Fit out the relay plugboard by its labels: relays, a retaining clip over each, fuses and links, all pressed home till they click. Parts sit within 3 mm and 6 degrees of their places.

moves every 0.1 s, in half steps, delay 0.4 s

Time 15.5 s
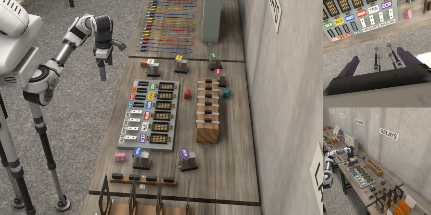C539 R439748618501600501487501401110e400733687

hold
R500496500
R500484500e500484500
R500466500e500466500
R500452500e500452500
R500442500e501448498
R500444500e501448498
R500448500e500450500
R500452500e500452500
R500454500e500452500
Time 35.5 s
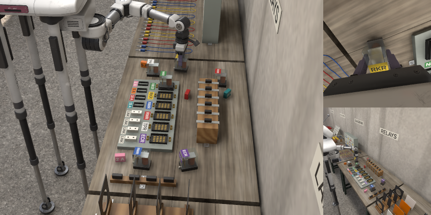C539 R524808732500600500476500403050e444747775

R468428409500494500500
R466436405500494500500
R464448400499492502500
R461466393499492502500
R462482389500492500500
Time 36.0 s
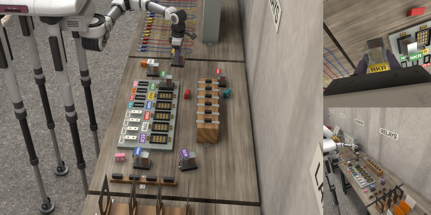C539 R518791717500600500480500402050e447737773

R460498388500492500500
R461508390500492500500
R464538404499494502500
R472566423499496502500
R482584452
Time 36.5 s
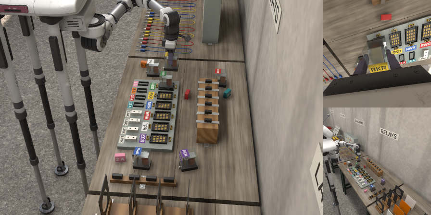C539 R509780688501600500487501401050e459728766

R491582476498498499500
R496564491
R498544496
R500520500
R500506500
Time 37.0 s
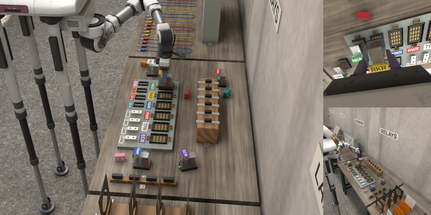C539 R502794669500600500491500400050e474729755

hold
hold
hold
R501504503
R501510503
R500514500500502500500
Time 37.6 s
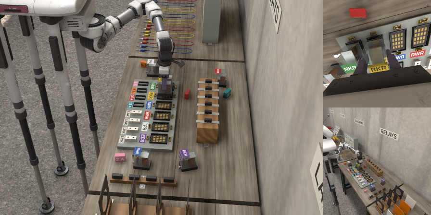C539 R502802668500600500492500400050e476734754

R499516497
R498524499
R499532502
R500538500
R500544500
R499540502
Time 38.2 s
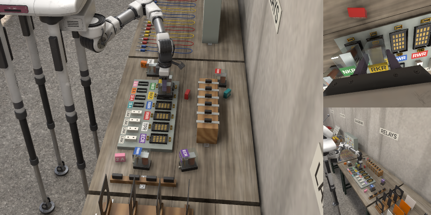C539 R502805668500600500491500400050e476735754

R499536502
R499518502
R499500502
R499496502499500502500
R500494500
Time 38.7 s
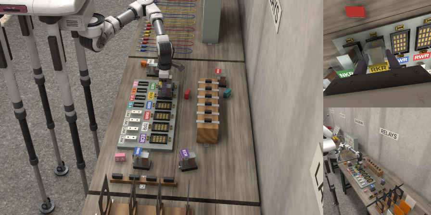C539 R502807668501600500491501400050e477736754

hold
hold
hold
R499498502499500502512
hold
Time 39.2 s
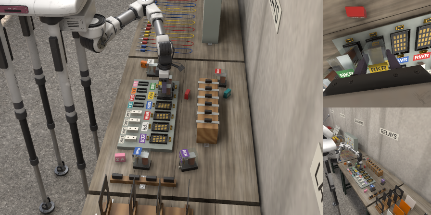C539 R502807668501600500491501400050e477736754

hold
hold
hold
hold
hold
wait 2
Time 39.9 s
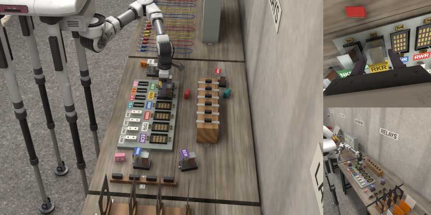C539 R502807668501600500491500400062e477735754

R500482500
R502460501
R506434501
R518422506500500500512
R549432520
R582456535500502500500
R604480544
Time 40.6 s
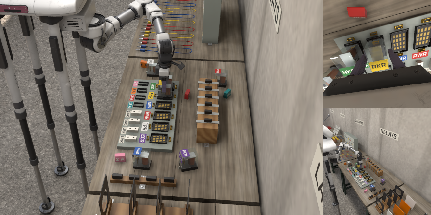C539 R502803668500600500491500400062e476734754

R611492548500504500500
R613498549
R614498547
R614500547501502498500
R614500547501504498500
